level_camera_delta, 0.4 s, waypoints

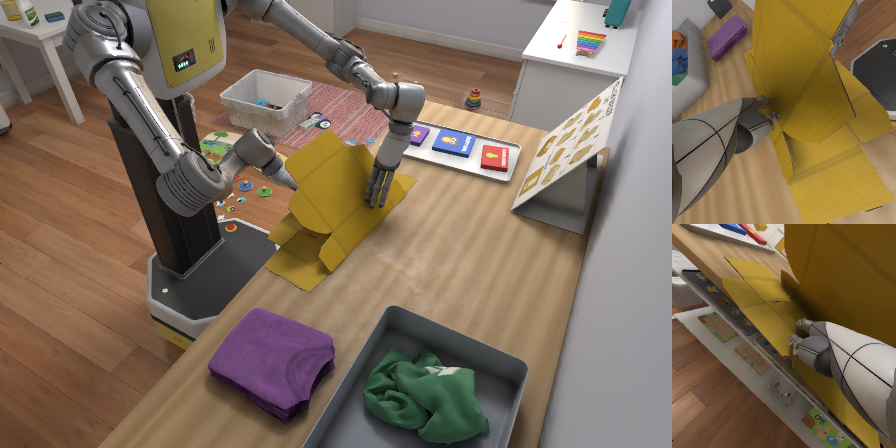R -96 892 1033, 7 100 -1, 96 -7 -28, 39, tips 31 105 100, 29 155 104, 4 166 110, -19 156 105. L 146 807 1060, 15 95 26, 49 -30 82, 40, tips 30 -104 102, 26 -155 104, 5 -165 110, -19 -156 105. Base. Camera 1633, 0 68 73, 100 0 0

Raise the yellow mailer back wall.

R496509501502498508482t501503496i500500500m507480517r500500500 L481507515504500497499t500499499i506501500 B500500500
